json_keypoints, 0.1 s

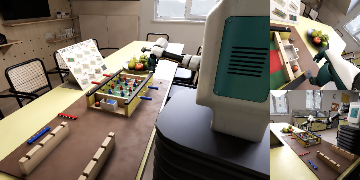R 470 -613 871, 3 -4 -100, 65 -76 5, 55, tips 10 13 124, 24 82 125, 6 83 125, -10 40 66, -21 39 60. Base. Camera 30 463 1286, 42 -79 -45, -88 -47 0
{"arm": {"points": [466.2, -607.2, 991.0, 445.7, -584.0, 869.2, 494.1, -641.0, 873.2], "thumb": [10.3, 12.5, 123.7], "index": [23.6, 82.3, 125.3], "middle": [6.0, 82.6, 125.0], "ring": [-9.9, 40.5, 65.6], "little": [-21.0, 38.9, 59.6]}, "base": [0.0, 0.0, 0.000]}

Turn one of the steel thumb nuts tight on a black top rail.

{"arm": {"points": [475.7, -597.0, 991.6, 454.7, -572.3, 869.7, 504.6, -631.3, 873.7], "thumb": [16.6, 10.1, 124.6], "index": [23.5, 82.1, 125.4], "middle": [6.0, 82.2, 125.1], "ring": [-9.9, 40.5, 65.4], "little": [-21.1, 39.0, 59.0]}, "base": [0.1, 0.0, 0.000]}
